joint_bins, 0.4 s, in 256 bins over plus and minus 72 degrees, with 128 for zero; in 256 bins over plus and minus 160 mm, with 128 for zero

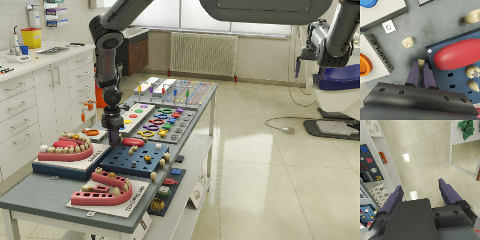R joints 32 -2 -3 69 2 -101 2, 605 -212 305, 0 0 -100, 0 -100 0, 94. L joints 4 50 -34 49 -44 -14 -154, 269 573 28, 0 0 -100, -51 -86 0, 13. Torso joints 786. Base. Camera -1032 -28 690, 91 22 -37, 24 -97 3

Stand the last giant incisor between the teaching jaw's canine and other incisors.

128 128 128 128 128 128 128 255 102 142 135 169 133 120 150 26 128 128 128 128
